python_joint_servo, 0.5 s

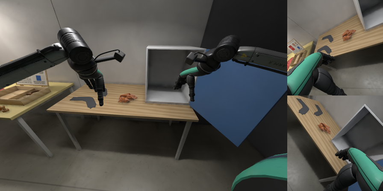R joints 14 101 9 122 -90 70 -144, 422 -334 1214, 0 0 -100, 100 0 0, 96, tips 15 -12 123, 21 106 124, 4 106 125, -13 107 122, -28 104 102. L joints 96 28 -71 102 62 -98 67, 499 29 1217, 0 0 -100, -100 0 0, 96, tips 15 12 123, 21 -106 124, 4 -106 125, -13 -107 122, -28 -104 102. Torso joints 346. Base. Head -18 28. Camera 104 -28 1428, 82 -28 -50, -32 -95 1
right.servo_j([0.244, 1.767, 0.154, 2.138, -1.575, 1.230, -2.515])
right.gripper.move(0.096)
right.move_thumb(0.015, -0.012, 0.123)
right.move_index(0.021, 0.106, 0.124)
right.move_middle(0.004, 0.106, 0.125)
right.move_ring(-0.013, 0.107, 0.122)
right.move_little(-0.028, 0.104, 0.102)
left.servo_j([1.671, 0.488, -1.231, 1.779, 1.080, -1.707, 1.169])
left.gripper.move(0.096)
left.move_thumb(0.015, 0.012, 0.123)
left.move_index(0.021, -0.106, 0.124)
left.move_middle(0.004, -0.106, 0.125)
left.move_ring(-0.013, -0.107, 0.122)
left.move_little(-0.028, -0.104, 0.102)
torso.move(0.346)
base.move(0.000, 0.000, 0.000)
head.move(-0.321, 0.494)

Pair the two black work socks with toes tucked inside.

base.move(0.091, 0.083, -0.019)
